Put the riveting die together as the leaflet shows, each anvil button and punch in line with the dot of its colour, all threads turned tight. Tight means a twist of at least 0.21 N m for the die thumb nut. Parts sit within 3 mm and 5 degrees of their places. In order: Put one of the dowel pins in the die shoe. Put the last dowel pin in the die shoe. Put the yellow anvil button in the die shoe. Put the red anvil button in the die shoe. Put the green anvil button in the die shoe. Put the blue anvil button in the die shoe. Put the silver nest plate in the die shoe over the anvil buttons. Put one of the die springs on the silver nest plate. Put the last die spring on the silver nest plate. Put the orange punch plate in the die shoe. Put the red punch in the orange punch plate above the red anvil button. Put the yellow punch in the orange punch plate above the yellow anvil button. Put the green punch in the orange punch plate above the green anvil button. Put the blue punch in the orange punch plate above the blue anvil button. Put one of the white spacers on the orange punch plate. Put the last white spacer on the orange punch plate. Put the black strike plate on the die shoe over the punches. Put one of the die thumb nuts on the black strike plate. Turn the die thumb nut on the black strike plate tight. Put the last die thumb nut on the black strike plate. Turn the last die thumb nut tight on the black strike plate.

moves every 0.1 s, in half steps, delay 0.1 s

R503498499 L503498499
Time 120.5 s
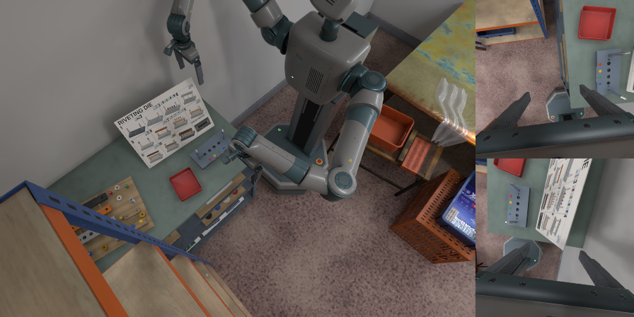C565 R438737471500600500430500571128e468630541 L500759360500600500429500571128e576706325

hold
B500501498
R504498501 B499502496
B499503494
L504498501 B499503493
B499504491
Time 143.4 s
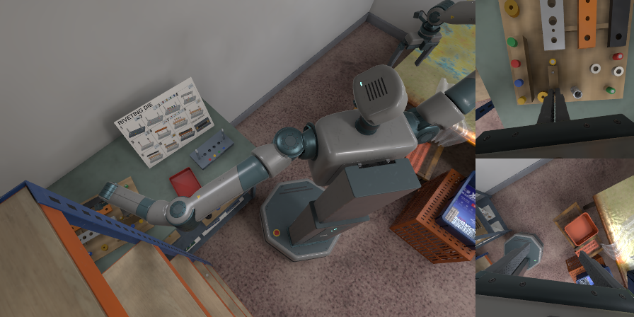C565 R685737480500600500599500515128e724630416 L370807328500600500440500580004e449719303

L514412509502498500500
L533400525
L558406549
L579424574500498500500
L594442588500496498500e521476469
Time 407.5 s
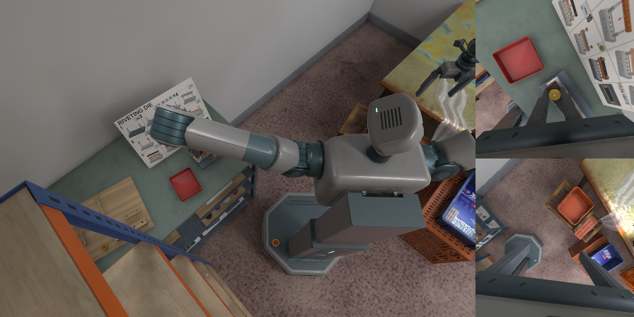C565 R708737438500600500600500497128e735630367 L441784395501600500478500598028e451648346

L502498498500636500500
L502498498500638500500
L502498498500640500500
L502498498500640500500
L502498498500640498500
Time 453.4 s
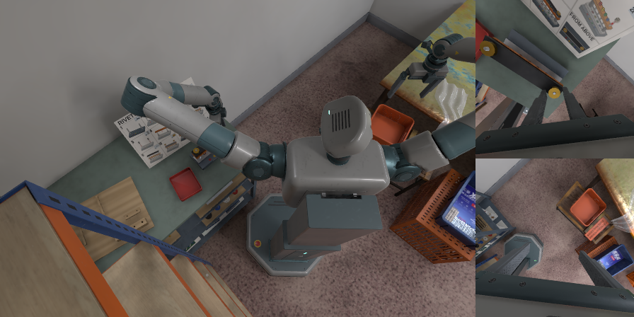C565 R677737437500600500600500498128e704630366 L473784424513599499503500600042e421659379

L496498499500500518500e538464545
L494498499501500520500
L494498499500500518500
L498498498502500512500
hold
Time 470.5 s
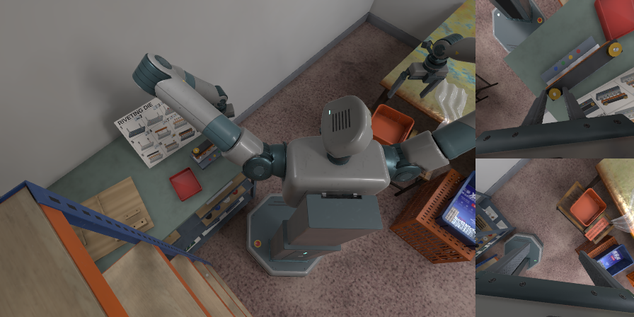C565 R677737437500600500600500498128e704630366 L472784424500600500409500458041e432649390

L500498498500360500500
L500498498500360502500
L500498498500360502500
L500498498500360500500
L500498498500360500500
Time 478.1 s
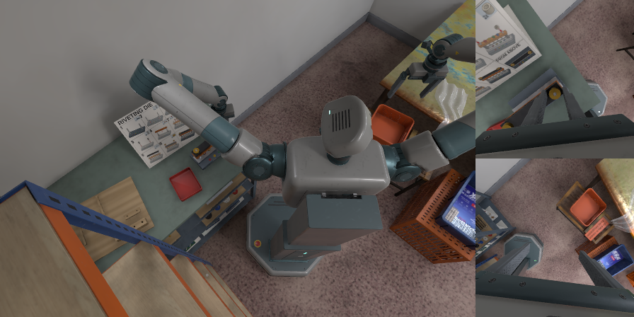C565 R677737437500600500600500498128e704630366 L472784424500600500595500532041e430652389

L500498498500360500500
L500498498500360500500e498504500
L500498498500366500500
L502498498502402500500
hold
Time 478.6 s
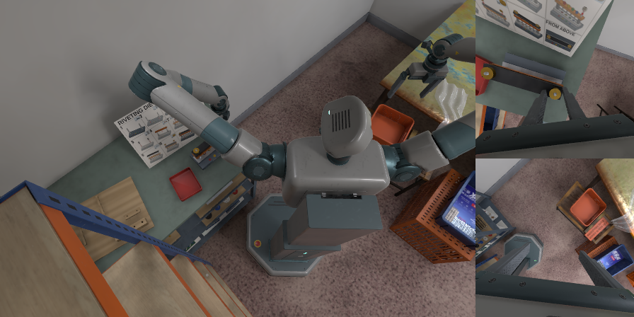C565 R677737437500600500600500498128e704630366 L472784424500600500526500596041e429653388

hold
hold
L500500498
L500500498500500500500
hold
L500498498500524500475
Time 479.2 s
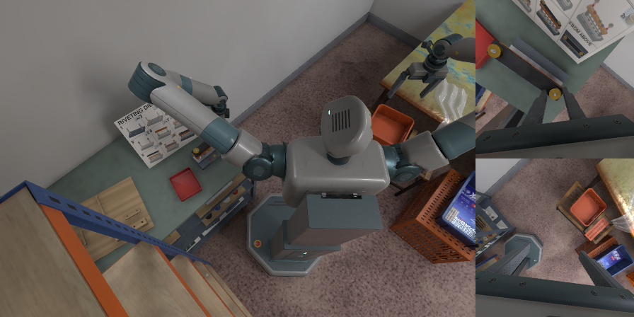C565 R677737437500600500600500498128e704630366 L472784424500600500503500600041e428653387

L500498498500566500500
L500498498500604500500
L500498498500628500500
L500498498500636500500
L500498498500640500500e509492509
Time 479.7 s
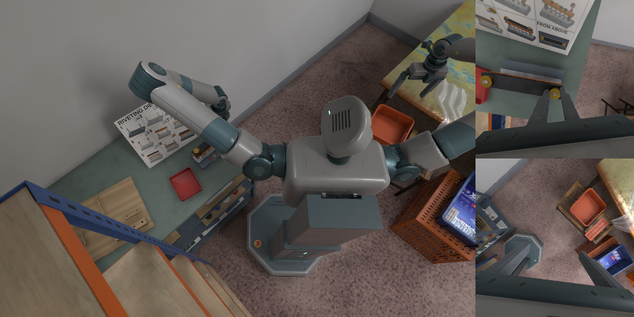C565 R677737437500600500600500498128e704630366 L472784424500600500555500584027e428653388

L500498498500640500500
L499498496500640500500
L499498496500640500500
L499498496500642500500
L499498496500642500500
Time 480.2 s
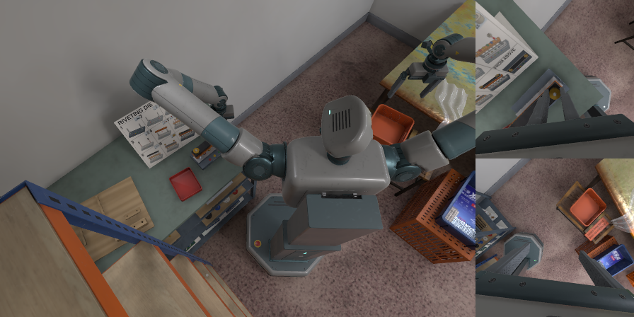C565 R677737437500600500600500498128e704630366 L472784424500600500600500491027e430652389

L499498496500640500500e509492509
L499498496500640500500
L499498496500640500500
L497498496500640500500
L497498496500640500500
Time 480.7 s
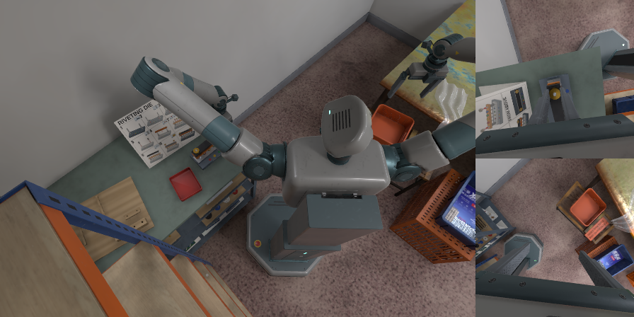C565 R677737437500600500600500498128e704630366 L472784424500600500557500418027e431651389

L498498498500640500500e509494507
L498498498500642500500
L498498498500642500500
L498498498500640500500e507494507
L498498498500640500500
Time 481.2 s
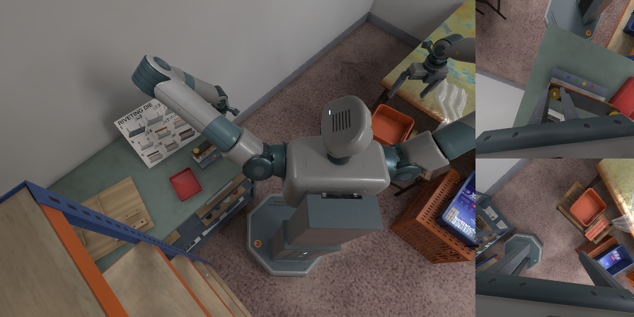C565 R677737437500600500600500498128e704630366 L472784424500600500454500411027e432650390

L498498498500640500500
L498498498500640500500e507494505
L498498498500640500500
L498498498500618500500
L498498498500576500500
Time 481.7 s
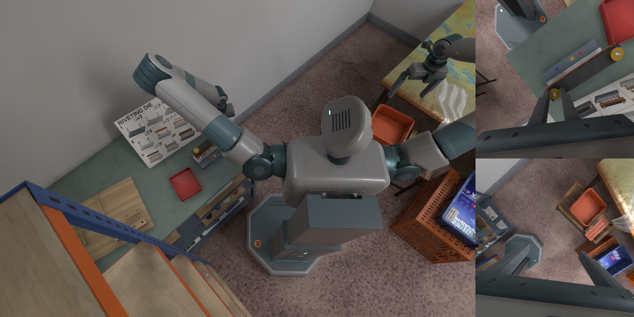C565 R677737437500600500600500498128e704630366 L472784424500600500401500487027e433649391

hold
hold
hold
hold
L500498498500458500514
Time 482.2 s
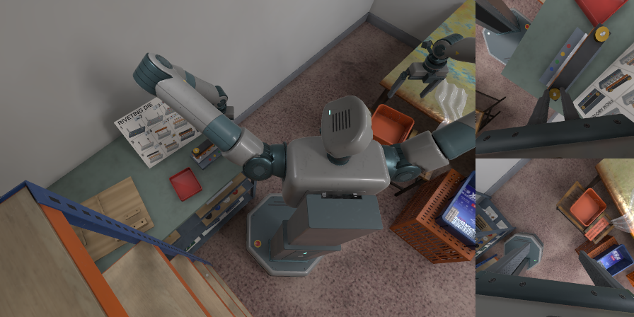C565 R677737437500600500600500498128e704630366 L472784424500600500400500503027e433649391

L500498498500414500500e500500502
L500498498500380500500
L500498498500368500500
L500498498500364500500
L500498498502364500500
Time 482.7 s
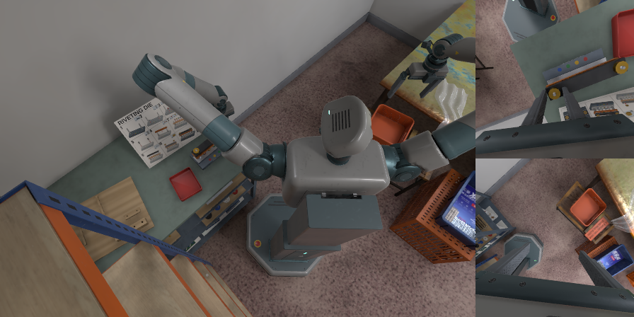C565 R677737437500600500600500498128e704630366 L472784424500600500418500443041e433649391

L500498498500364500500
L500498498500364500500
L500498498500364500500
L500498498500364502500e503500506
L502498498500364502500
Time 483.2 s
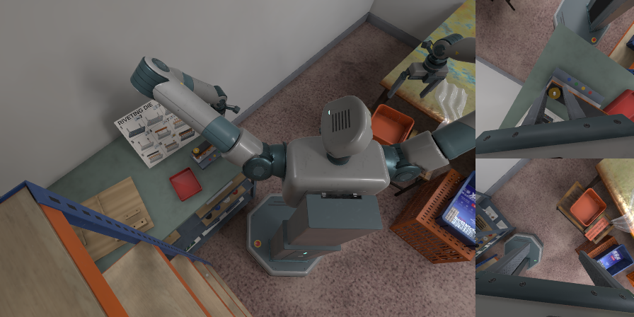C565 R677737437500600500600500498128e704630366 L472784424500600500508500400041e431650389

L502498498500364500500
L502498498500364500500
L500498498500364500500e498504500
L500498498500364500500
L500500498500364500500
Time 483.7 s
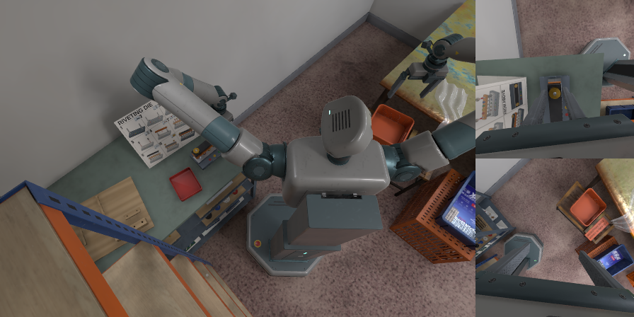C565 R677737437500600500600500498128e704630366 L472784424500600500586500449041e430651389

L500498498500364500500
L500498498500364500500
L500498498500364500500
L500498498500364500500e498502502
L500500498500364500500
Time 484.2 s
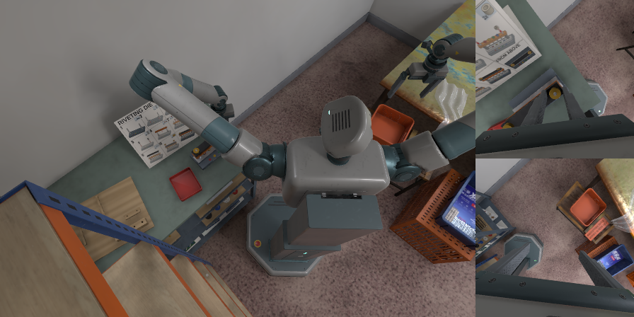C565 R677737437500600500600500498128e704630366 L472784424500600500592500540041e429652388

L502498498500370500500
L502498498500406500500
hold
L500498498502480500500
hold
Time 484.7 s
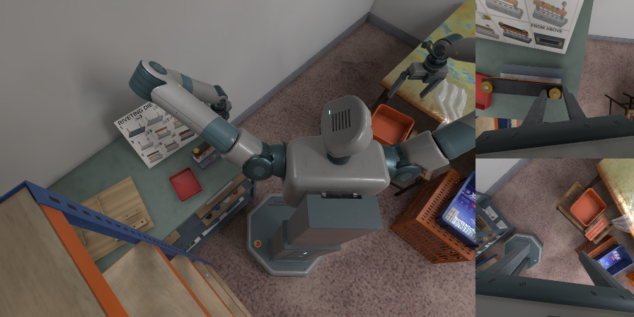C565 R677737437500600500600500498128e704630366 L472784424500600500553500585041e429652388

hold
L500500498500500500500
L500500498500524500475
L500500498500568500500
L499498496500610500500
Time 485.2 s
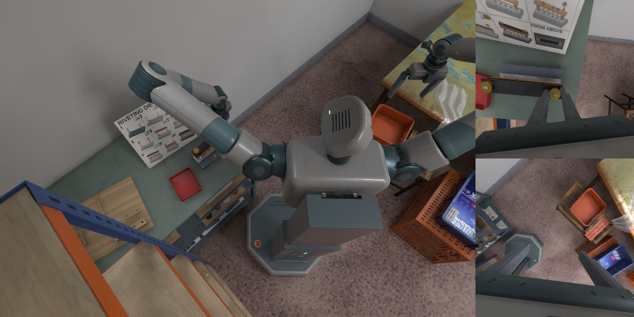C565 R677737437500600500600500498128e704630366 L472784424500600500557500582028e429653388

L499498496500634500500
L499498496500642500500e511492511
L499498496500644500500
L499498496500646500500
L499498496500646500500
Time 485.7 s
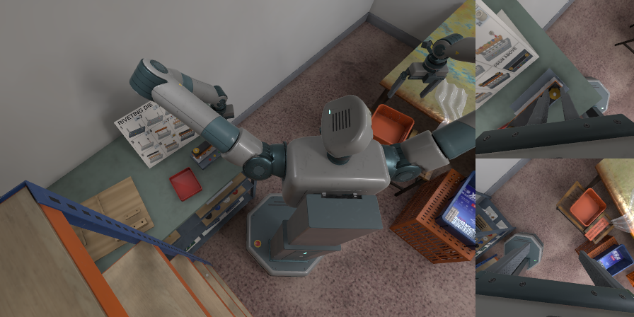C565 R677737437500600500600500498128e704630366 L472784424500600500600500505027e430652389

L499498496500646500500
L499498496500648500500e509494509
L497498496500648500500
L497498496500648500500
L497498496502648502500e509494507
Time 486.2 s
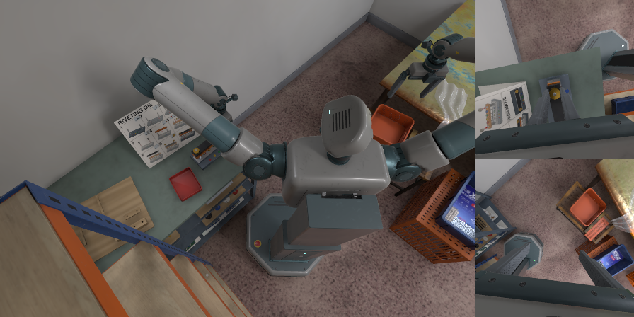C565 R677737437500600500600500498128e704630366 L472784424501600500557499418027e431651389

L497498496502648502500
L498498498502650500500
L500500498500650500500
L502500498500650500500
L501500496500648500500
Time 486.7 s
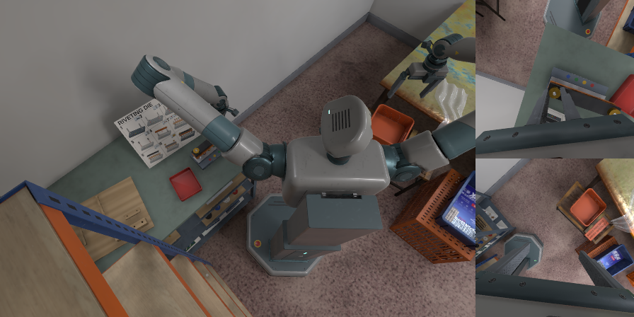C565 R677737437500600500600500498128e704630366 L472784424500600500460500408028e432649390

L501498496500622500500
L499498496500580500500
hold
hold
hold
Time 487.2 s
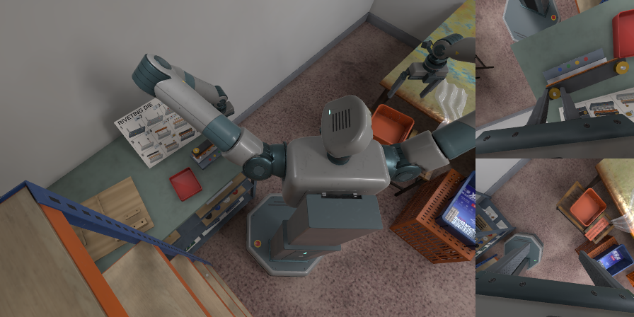C565 R677737437500600500600500498128e704630366 L472784424500600500413500451028e432649390

hold
L500498498500546500500
L500498498500582500500
L500498498500582500500e509496507
L500500498500550500500
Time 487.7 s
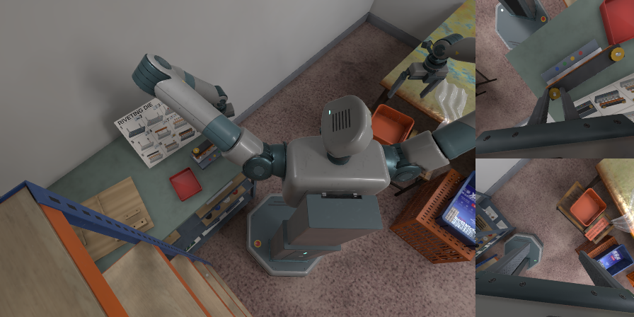C565 R677737437500600500600500498128e704630366 L472784424500600500403500476027e432649391

hold
hold
hold
hold
L500498498500504500522
hold
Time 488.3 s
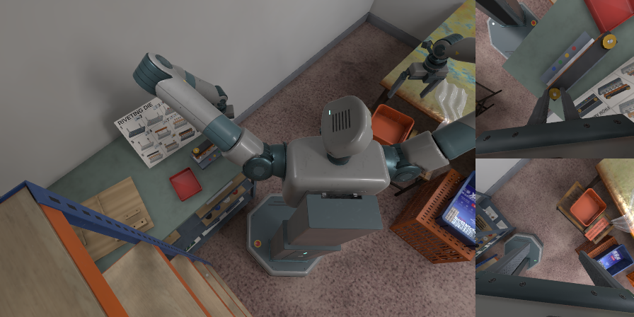C565 R677737437500600500600500498128e704630366 L472784424500600500401500489028e433649391

hold
hold
L500490498
L500476498
L500452498
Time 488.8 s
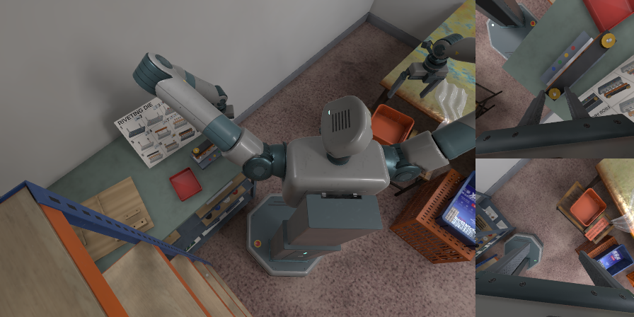C565 R677737437500600500600500498128e704630366 L472784424500600500400500491050e433648391

L500428498e488472441
L500410498e480476424
L501402496e481476420
L501412496500500500500
L501430496
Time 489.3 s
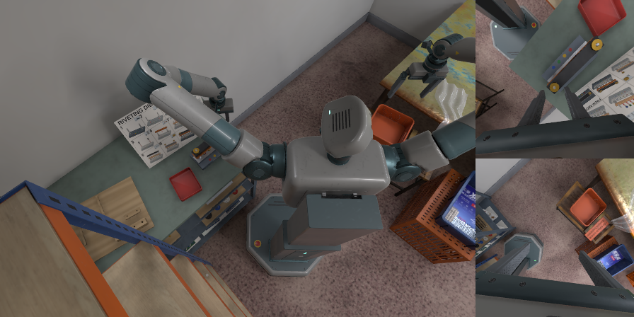C565 R677737437500600500600500498128e704630366 L472770424500600500400500491050e431643379

L502454498
hold
hold
L498496498
hold
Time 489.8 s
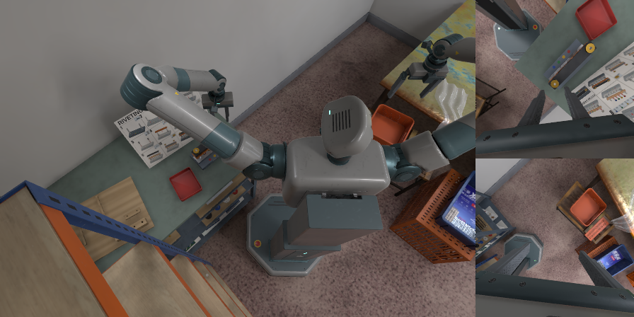C565 R677737437500600500600500498128e704630366 L472761424500600500400500491050e431640372

hold
hold
hold
hold
hold
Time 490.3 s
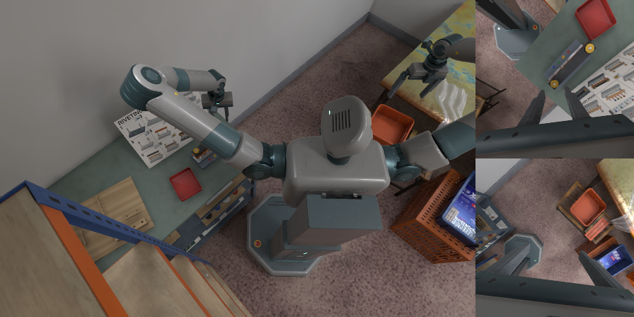C565 R677737437500600500600500498128e704630366 L472761424500600500400500491050e431640372

hold
hold
hold
hold
hold
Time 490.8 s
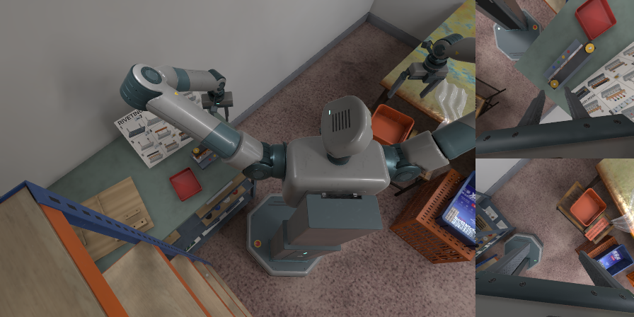C565 R677737437500600500600500498128e704630366 L472761424500600500400500491050e431640372

done
